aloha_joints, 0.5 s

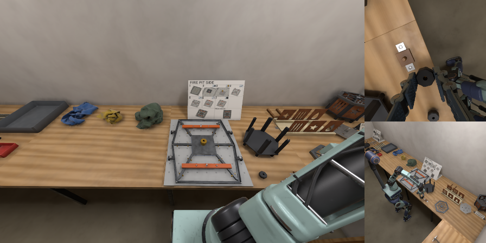R joints 67 30 1 101 -1 48 -148, 236 -453 954, 1 0 -100, -99 13 -1, 34. Torso joints 370. Base. Camera 3 134 1512, 73 0 -69, 0 -100 0
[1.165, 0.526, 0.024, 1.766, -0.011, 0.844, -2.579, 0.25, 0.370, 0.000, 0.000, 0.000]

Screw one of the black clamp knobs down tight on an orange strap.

[1.165, 0.525, 0.023, 1.767, -0.012, 0.843, -2.578, 0.18, 0.370, 0.005, 0.069, -0.003]
